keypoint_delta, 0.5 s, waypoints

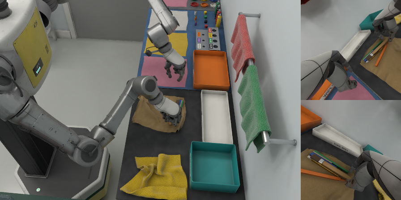R 88 1000 718, 2 100 -1, 94 -2 -35, 12, tips 15 31 134, 17 70 135, 7 47 80, -11 43 71. L 112 958 944, 0 100 -1, -87 0 48, 16, tips 15 -28 134, 16 -74 136, 7 -47 80, -11 -43 71. Base. Camera 1036, 0 77 64, 100 0 0

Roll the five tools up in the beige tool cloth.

R503486500496500502496501502t500500500i500501500m500500500r500500499 L500500500504500498496500502t500500500i500500500m500500500r500500500 B500500500
